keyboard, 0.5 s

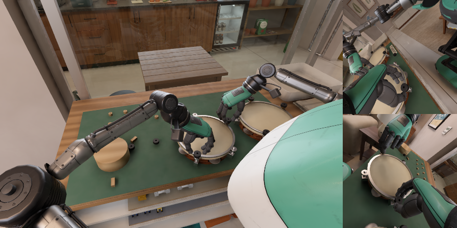R 227 485 550, 1 100 -1, -100 1 -9, 17, tips 16 32 124, 24 63 125, 6 66 126, -10 40 64, -21 39 57. L 80 470 382, -1 100 -1, -99 -1 -16, 29, tips 14 -25 124, 24 -69 125, 6 -69 125, -10 -41 59, -22 -40 54. Base. Camera 569, -1 64 77, 100 1 0

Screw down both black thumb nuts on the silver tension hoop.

R> a3 f1 e53 l1 x15 thumb -1 6 -2 index 0 -2 0 middle 0 -2 -1 ring 0 1 -3 little 0 2 -3 L> d2 s1 q53 z3 thumb 1 1 0 middle 1 0 0 ring 0 0 4 little 1 1 4
